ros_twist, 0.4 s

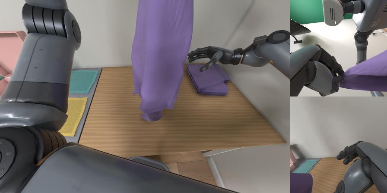R 581 -119 257, -40 80 -44, 89 46 4, 90, tips 17 -7 123, 28 100 125, 6 100 124, -17 100 121. L 396 57 636, 31 -76 -57, 93 37 0, 0, tips 18 -46 120, 25 -60 125, 6 -57 125, -13 -51 121. Base. Head 14 52. Camera 123 18 518, 60 15 -79, 24 -97 0

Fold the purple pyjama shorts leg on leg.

right_twist: {linear: {x: 0.007, y: 0.017, z: 0.043}, angular: {x: -0.09, y: -0.49, z: 0.30}}
right_gripper: {position: 0.090}
right_thumb: {thumb_x: 0.000, thumb_y: 0.000, thumb_z: 0.000}
right_index: {index_x: 0.000, index_y: 0.000, index_z: 0.000}
right_middle: {middle_x: 0.000, middle_y: 0.000, middle_z: 0.000}
right_ring: {ring_x: 0.000, ring_y: 0.000, ring_z: 0.000}
left_twist: {linear: {x: 0.000, y: 0.000, z: 0.000}, angular: {x: 0.00, y: 0.00, z: 0.00}}
left_gripper: {position: 0.000}
left_thumb: {thumb_x: 0.000, thumb_y: 0.000, thumb_z: 0.000}
left_index: {index_x: 0.000, index_y: 0.000, index_z: 0.000}
left_middle: {middle_x: 0.000, middle_y: 0.000, middle_z: 0.000}
left_ring: {ring_x: 0.000, ring_y: 0.000, ring_z: 0.000}
cmd_vel: {linear: {x: 0.000, y: 0.000}, angular: {z: 0.000}}
head: {pan: 0.00, tilt: 0.00}
